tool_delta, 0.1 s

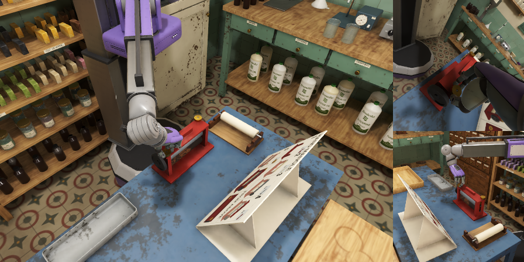R -91 707 583, -2 100 -4, 50 4 86, 21, tips 15 29 121, 24 65 123, 5 65 122, -8 29 64, -17 31 56. Base. Camera 852, 1 72 69, 100 -2 0

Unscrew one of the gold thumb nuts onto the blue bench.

R500500500500500500487t500499500i501500500m500501500r500501500l500500501 B500500500
